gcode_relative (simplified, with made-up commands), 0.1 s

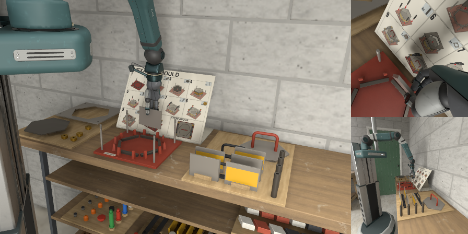R 386 370 132, -37 -48 -80, 48 63 -60, 0, tips 20 59 115, 23 71 98, 5 74 105. Base. Camera 96 -760 553, 32 88 -35, 94 -33 3

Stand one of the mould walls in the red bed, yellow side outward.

G91 G1 X0.2 Y1.0 Z-7.8 A0.0 B-0.1 C0.2 S0.4
